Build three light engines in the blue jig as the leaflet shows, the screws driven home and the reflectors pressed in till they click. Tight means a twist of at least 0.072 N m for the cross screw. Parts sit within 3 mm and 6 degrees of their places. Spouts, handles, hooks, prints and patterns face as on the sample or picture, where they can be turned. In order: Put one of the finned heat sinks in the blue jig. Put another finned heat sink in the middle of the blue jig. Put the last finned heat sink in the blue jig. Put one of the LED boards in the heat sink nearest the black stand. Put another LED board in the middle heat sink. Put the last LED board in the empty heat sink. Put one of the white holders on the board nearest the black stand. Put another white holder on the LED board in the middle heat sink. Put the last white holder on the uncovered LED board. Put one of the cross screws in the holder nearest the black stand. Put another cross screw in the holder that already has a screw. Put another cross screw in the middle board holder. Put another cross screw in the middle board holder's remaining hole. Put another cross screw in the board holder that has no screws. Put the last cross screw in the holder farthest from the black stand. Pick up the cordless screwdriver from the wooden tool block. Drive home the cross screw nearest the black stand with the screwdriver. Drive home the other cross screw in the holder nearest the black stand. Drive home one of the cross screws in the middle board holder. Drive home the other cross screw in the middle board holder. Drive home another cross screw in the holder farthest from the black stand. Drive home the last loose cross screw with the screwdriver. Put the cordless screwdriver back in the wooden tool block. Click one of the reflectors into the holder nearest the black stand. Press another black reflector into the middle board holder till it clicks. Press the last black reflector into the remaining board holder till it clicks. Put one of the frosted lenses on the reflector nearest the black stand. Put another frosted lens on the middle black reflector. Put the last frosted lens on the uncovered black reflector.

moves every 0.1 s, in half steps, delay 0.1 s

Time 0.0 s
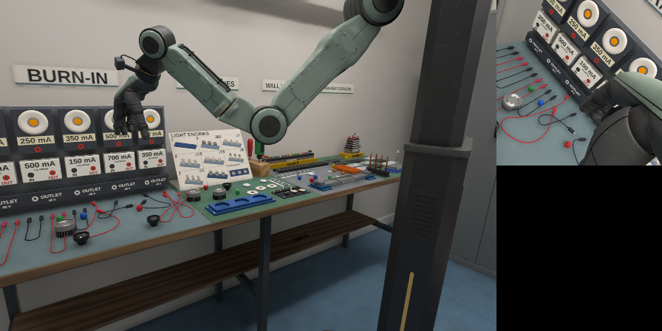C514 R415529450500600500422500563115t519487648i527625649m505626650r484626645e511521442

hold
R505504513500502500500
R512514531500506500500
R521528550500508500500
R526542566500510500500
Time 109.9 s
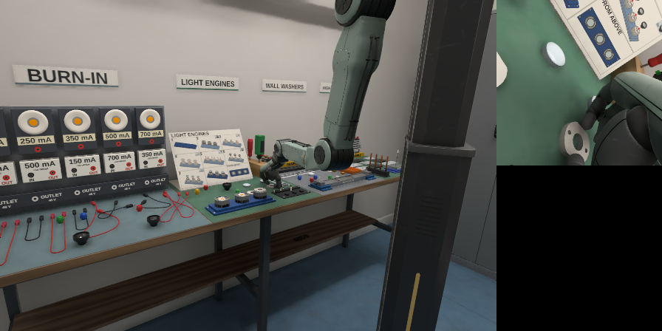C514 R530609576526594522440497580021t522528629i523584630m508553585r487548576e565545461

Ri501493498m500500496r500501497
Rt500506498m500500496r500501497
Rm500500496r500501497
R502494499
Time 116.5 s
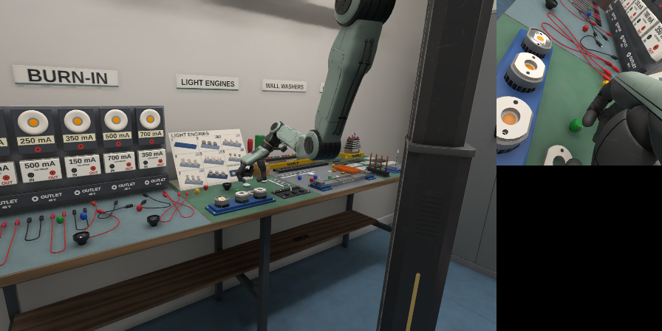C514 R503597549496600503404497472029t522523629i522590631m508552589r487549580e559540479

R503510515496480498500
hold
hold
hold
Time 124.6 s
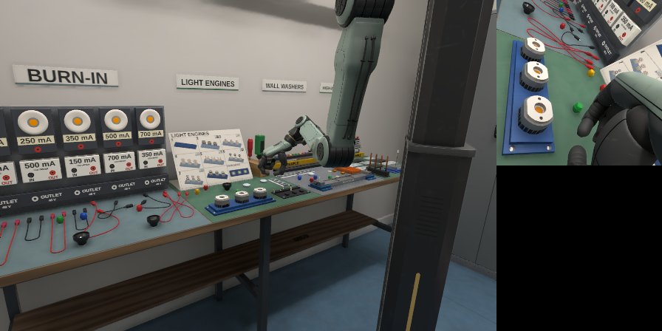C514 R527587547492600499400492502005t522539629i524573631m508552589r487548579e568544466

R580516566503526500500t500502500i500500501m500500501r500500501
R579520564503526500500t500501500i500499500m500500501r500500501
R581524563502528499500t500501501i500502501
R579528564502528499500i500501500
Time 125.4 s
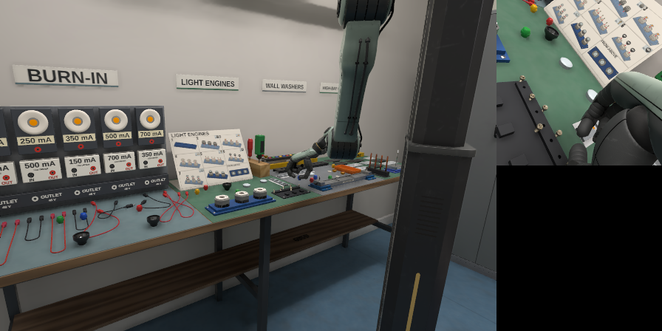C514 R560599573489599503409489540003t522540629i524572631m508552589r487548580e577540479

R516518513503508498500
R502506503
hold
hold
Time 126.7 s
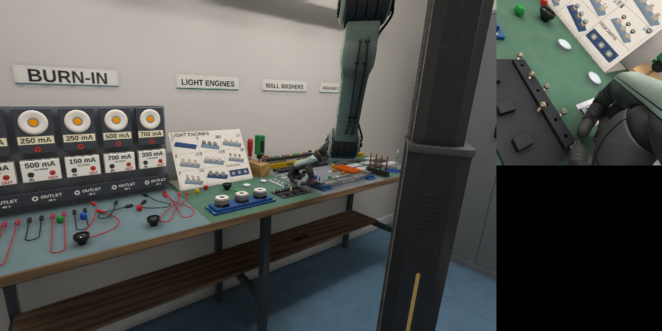C514 R562607575491599505411490545003t522540629i524572631m508552589r487548580e578540480

hold
Rt499504500i500495500
Rt500503500i500495500
Rt500500499i500499499
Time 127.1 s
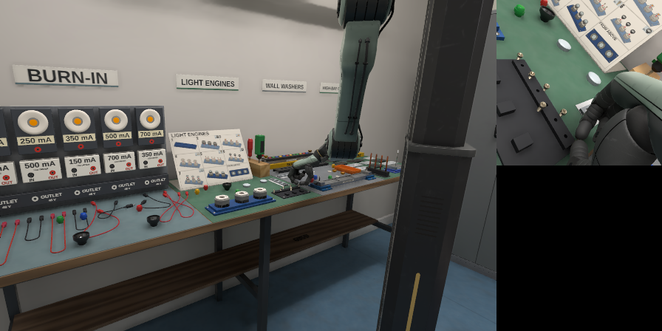C514 R562607575491599505411490545000t522545629i525567631m508552589r487548580e578540480

Rt501502498i501497498m500500498r500500498
Ri501497497m500500496r500500496
Ri500497499
Ri500498499m500500496r500500496
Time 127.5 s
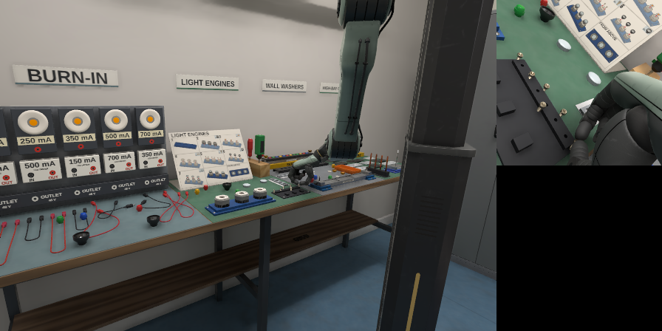C514 R562607575491599505411490545000t522545629i525566631m508552587r487548578e578540480

Rm500500496
Rr500501498
hold
hold
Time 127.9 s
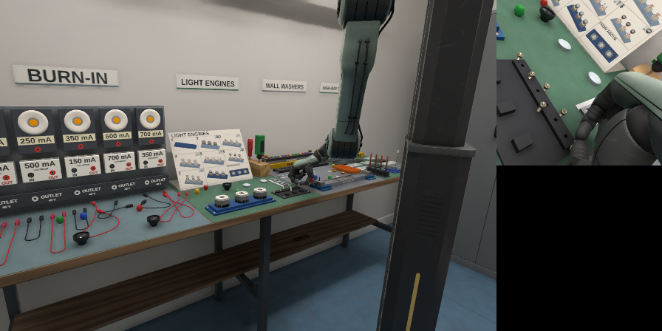C514 R562607575491599505411490545000t522544629i525566631m508552582r487549574e578540480

R500492500
R500484500
R499480498
R494476495
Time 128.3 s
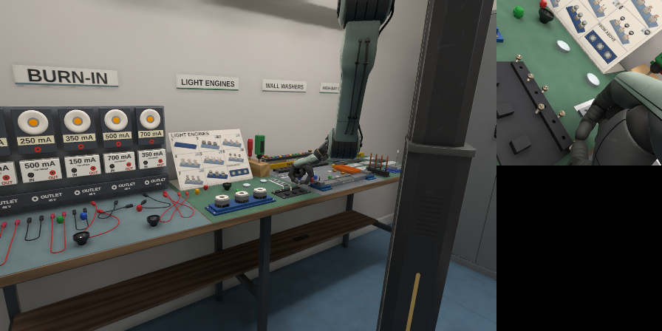C514 R562605575491599505411490545000t522545629i525566631m508552582r487549573e578540479

R485462486
R472452474
R453454457
R439460445
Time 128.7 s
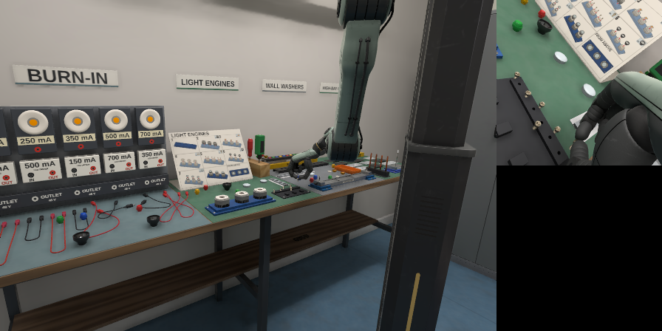C514 R559597572491599505411490545000t522545629i525566631m508552582r487549573e576541475

R432470438i500497499r500500499
R428478436t500503499m500500499
R426488433t500504499i501497498m500501498r500501498
R427494431t500504498i501496497m500501498r500501498
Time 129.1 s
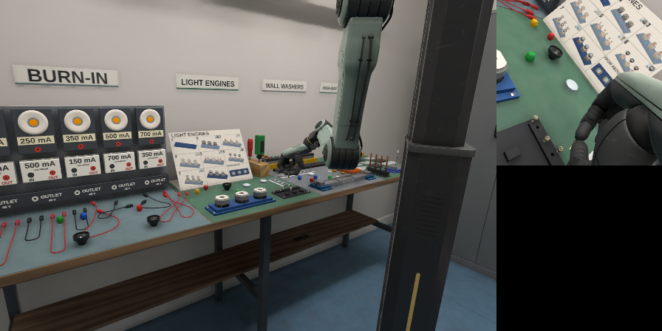C514 R544590559491599505411490545000t522545629i525566631m508552582r487549573e572545461

R428500433m500501498r500501498
R427504434m500500498
R431510436i501496498r500500499
R437514442
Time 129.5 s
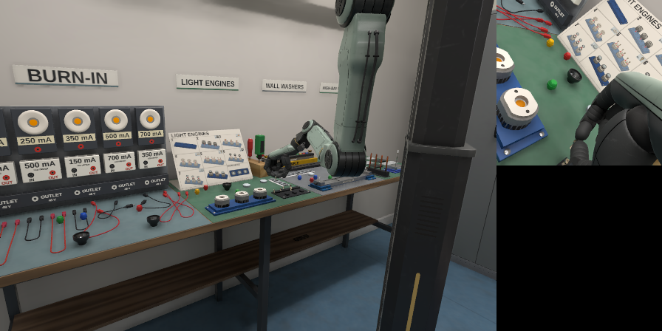C514 R528590544492600505411490545000t522545629i525566631m508554579r487551570e570546447

R451514454
R465512468
R481508484
Rt500503499i500497499m500500501r500500501
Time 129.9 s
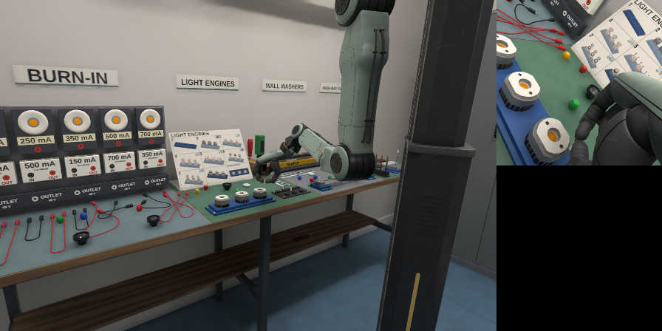C514 R517592533492600505411490545000t522545629i525566631m508553578r487550570e572546438

Rm500500502
Rm500500503r500499502
R502500499t501503499
R500508497
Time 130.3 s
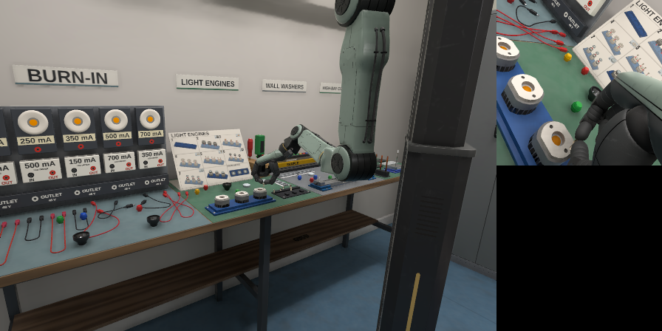C514 R516593533491599505411490545000t522545629i525566631m508553580r487550571e572546438

R501516494
R500516497
R500512500t500502499i500498499r500500501
Rt500501500i500499500r500500501
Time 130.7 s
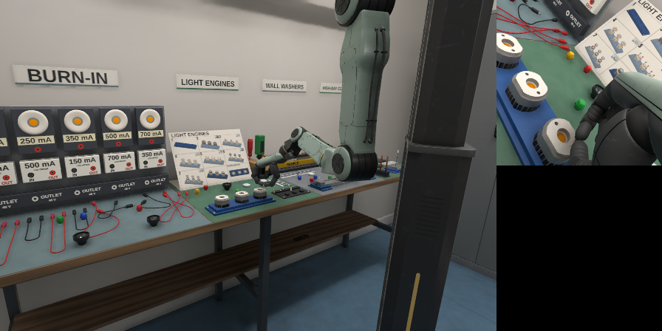C514 R516595532491599505411490545000t522545629i525566631m508553581r487550572e572546437

R500502500t500499500i500501500r500500499
Rr500500499
Rt500498500i500502500
Rt500496500i499505500m500499504r500499504
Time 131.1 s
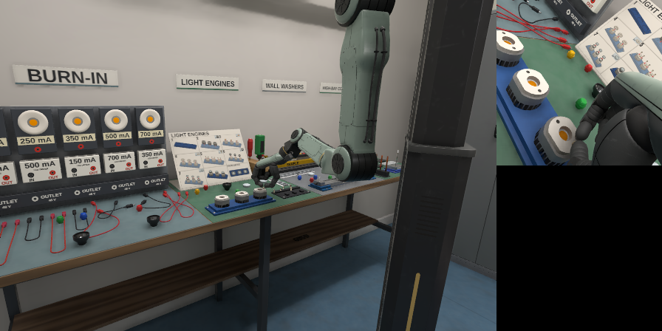C514 R516596532491599505411490545000t522544629i525567631m508553581r487549572e572546437

Rm500498505r500499506
Ri500503499m500500506r500499506
Rm500500503
Rm500501502r500500502
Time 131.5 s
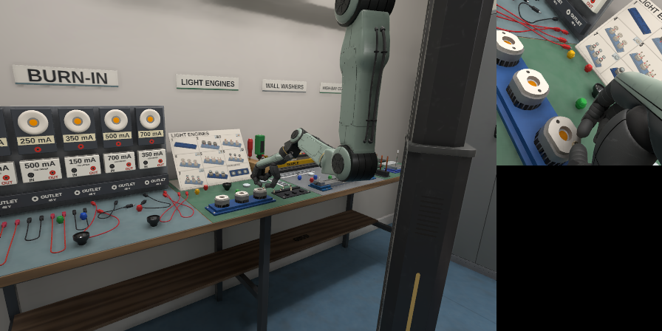C514 R516596532491599505411490545002t522541629i524572631m508552587r487548578e572546437

Rm500500502
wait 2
R505488504
R511476512
R526474530
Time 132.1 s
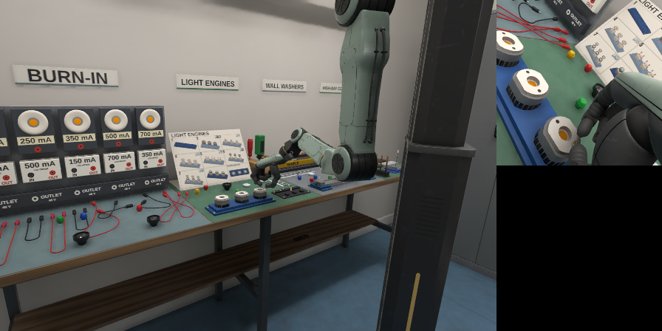C514 R517595532491599505411490545003t522540629i524572630m508552590r487548579e572546437

R543480548
R555488561
R564496570
R566504573
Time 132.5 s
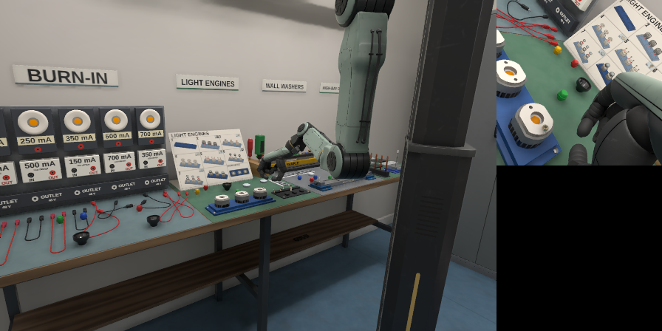C514 R525591542490599505411489545003t522540629i524572630m508552590r487548579e570546445

R565510572
R564518570
R563524568
R559532563
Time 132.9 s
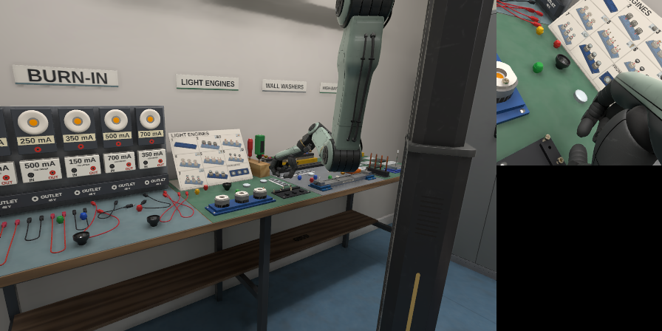C514 R540593558490599505411489544003t522540629i524572630m508552590r487548579e571545460

R552536556
R540534543
R525526529
R511514512
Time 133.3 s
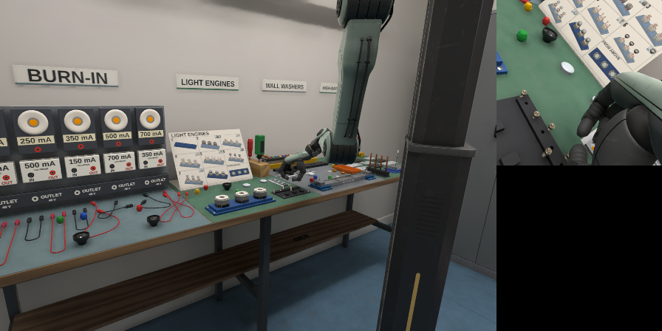C514 R551601570490599504411489545003t522540629i524572630m508552590r487548579e574542473

hold
hold
R500500500500500500500
hold
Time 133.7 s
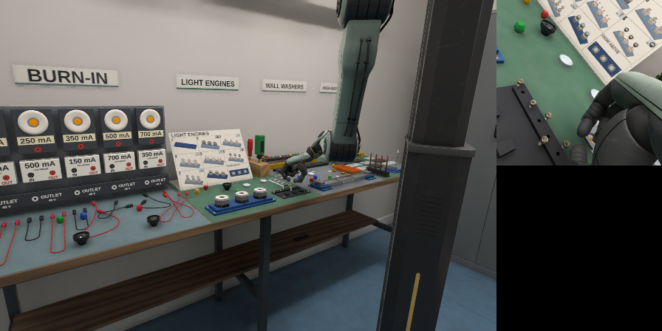C514 R553602572491599505411490545003t522540629i524572630m508552590r487548579e575541475

hold
R494508495
R489518491
R493520493
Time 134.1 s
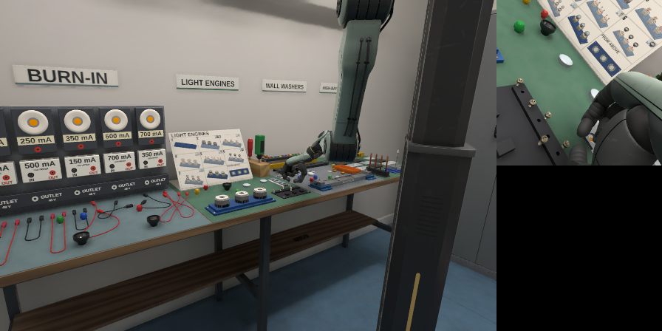C514 R552603572491599505411489545003t522540629i524572630m508552590r487548579e575542475

R498516497
R500508500
hold
R500500500
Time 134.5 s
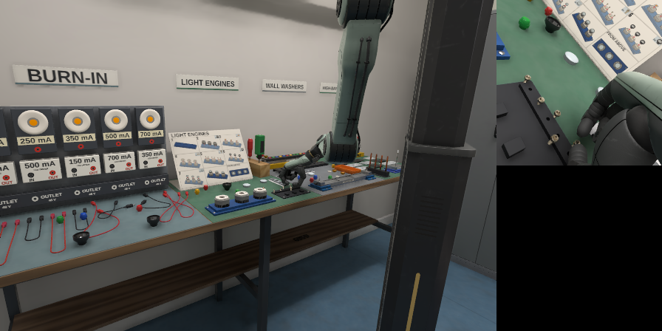C514 R551607571491599505411489545003t522540629i524572630m508552590r487548579e574542474

Rt500504499i500497500
Rt500506499i500495500
Rt500505500
Rt500503500i500495500
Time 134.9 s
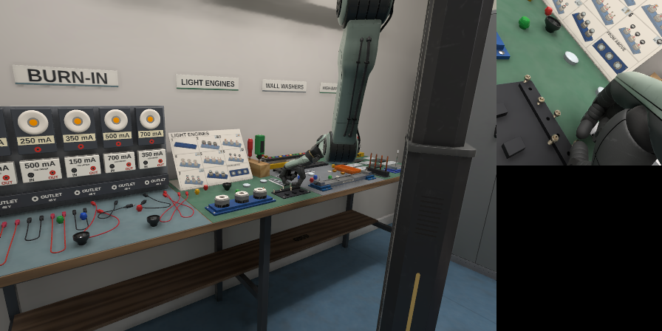C514 R551607571491599505411489545000t522544628i524568631m508552590r487548579e574542474

Rt500503500i501495500
Rt500500499i500499499
Rt501502498i501498498m500500497r500500498
Rm500499496r500500496
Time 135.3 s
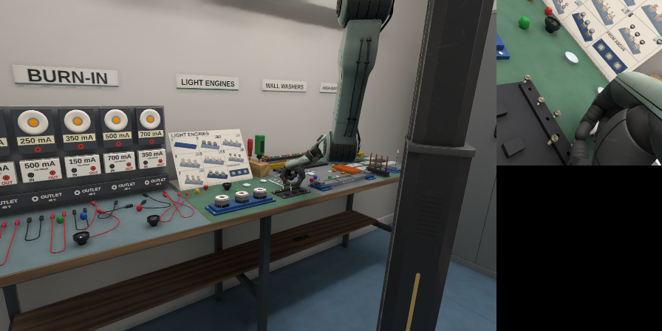C514 R551607571491599505411489545000t522545629i525566631m508552590r487548579e574542474

Rt501504498i501497498m500500496
Rm500500496r500500496
Rm500500496r500500497
Ri500497499m500500496r500500497
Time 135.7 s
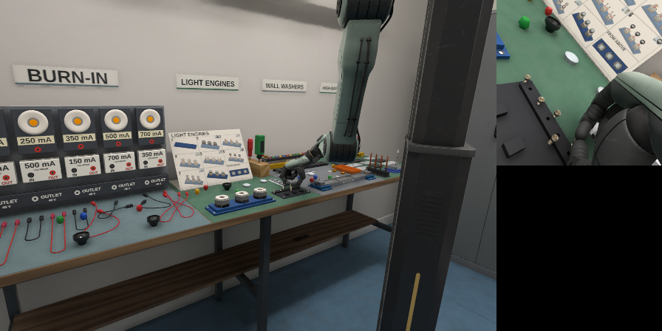C514 R551607571491599505411489545000t522545629i525566630m508552584r487548574e574542474

Rm500500496r500501497
R500496500
R500488500m500501498r500501498
R499480498
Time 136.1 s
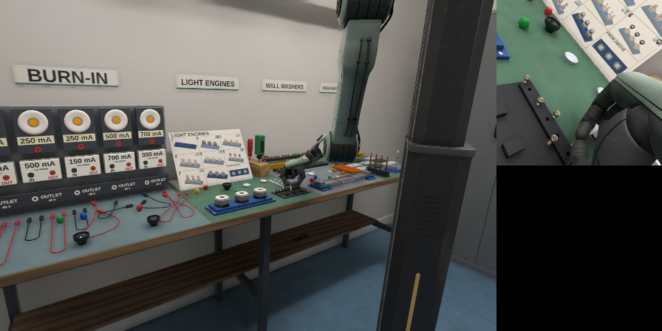C514 R551606571491599505411489545000t523545629i525567631m508552579r487549571e574542474

R497476500m500501499r500502499
R493468493
R483452483
R467444467
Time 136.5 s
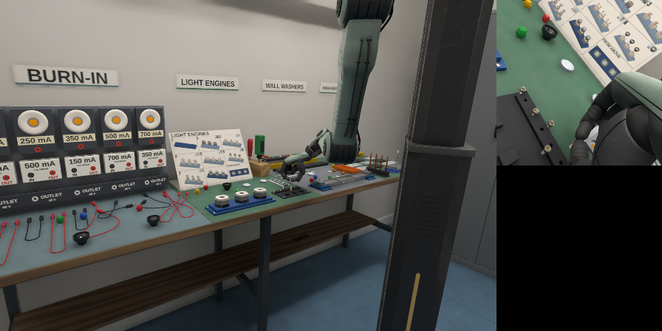C514 R550600569491599505411489545000t523545629i525567631m508553578r487551570e574542473

R453446450
R440456439
R433470432
R430482429
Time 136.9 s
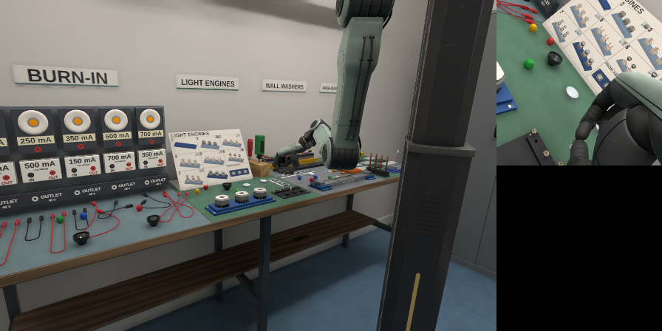C514 R539589558491599505411490545000t523545629i525567631m508553578r487551570e571545463

R430490429
R430498429
R430506429
R432514431
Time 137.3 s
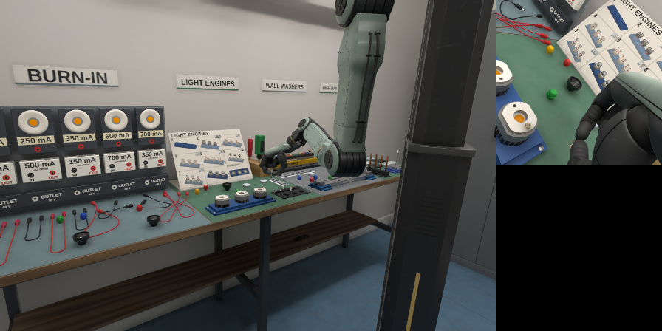C514 R524587543491600505411490545000t523545629i525567631m508553578r487551570e570546448

R434520434500500503500
R445522443
R461520459
R477516477
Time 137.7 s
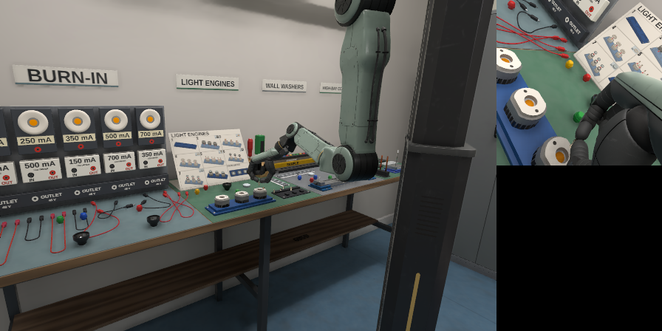C514 R511591529491599505411490545000t523545629i525567631m508553578r487551570e572546437

R490508492
R499502498
hold
hold
R503508498
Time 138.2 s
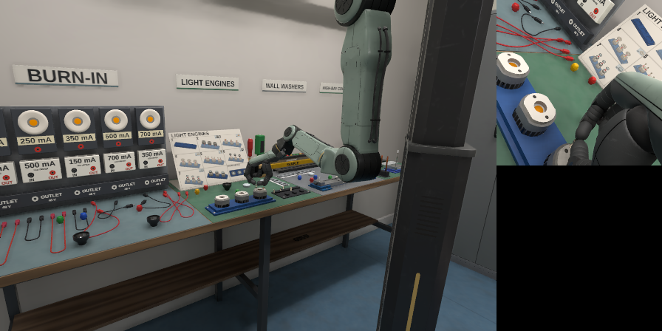C514 R509593527490599505411489545000t523545629i525567631m508553578r487551570e574546435

R504516495
R502516496
R502512499t500503499
Rt500501500i500499500
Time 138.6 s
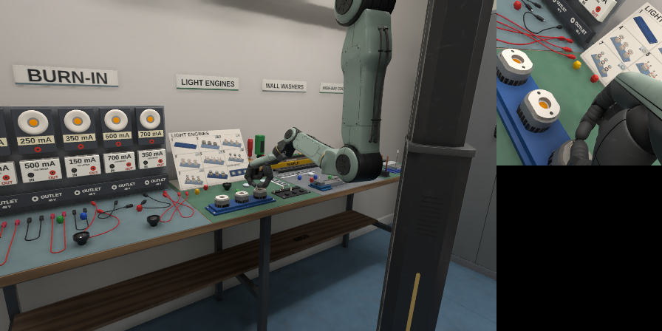C514 R509595527490599505411489545000t523545629i525567631m508553578r487551570e574546434

R500502500t500499500i500501500
hold
Rt500498500i500502500
Rt500495500i499505500m500499505r500498504
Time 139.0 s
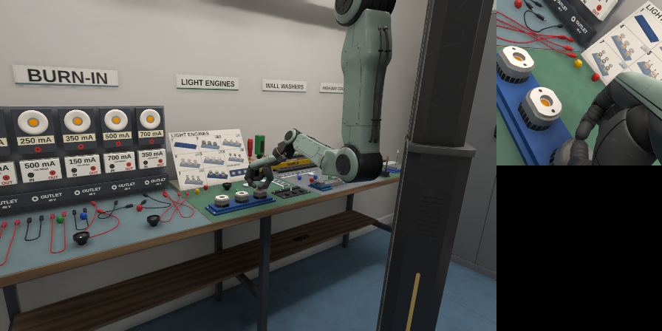C514 R509596527490599505411489545000t522545629i525567631m508553578r487551570e574546434

Rt500497500m500500507r500499506
Rt500498500m500500507r500499506
Rm500500503r500499506
Rm500500503
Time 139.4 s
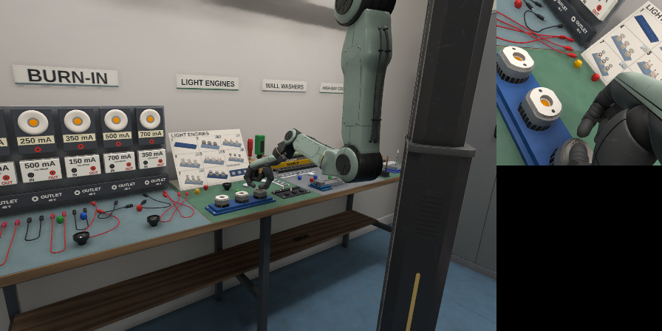C514 R509596527490599505411489545002t522541629i524572631m508553585r487550575e574546434

hold
Rm499500503
hold
R501498502
R503488505m500500501
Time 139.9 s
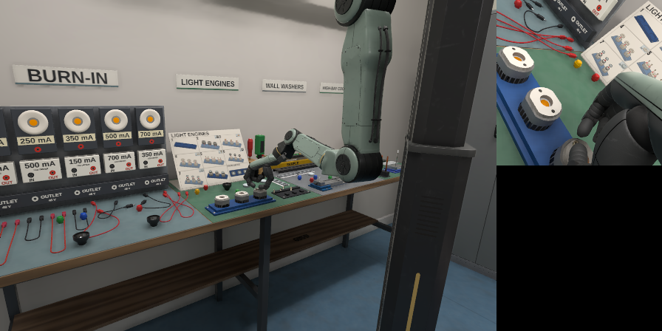C514 R509596527490599505411489545003t522541629i524572631m508552589r487549579e574546434

R512476511
R532474529
R552480546
R568490558
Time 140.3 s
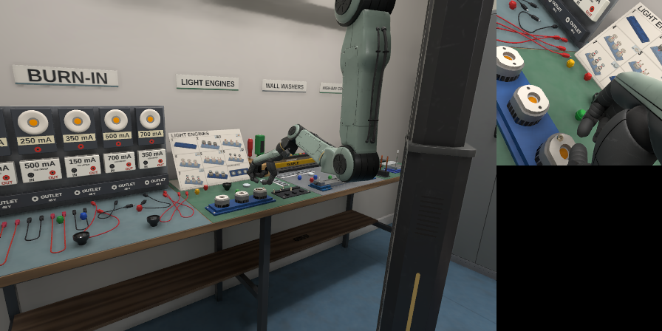C514 R514592531490599505411489545003t522541629i524572631m508552590r487549579e573546436

R575496565
R576504566
R576510566
R575518565
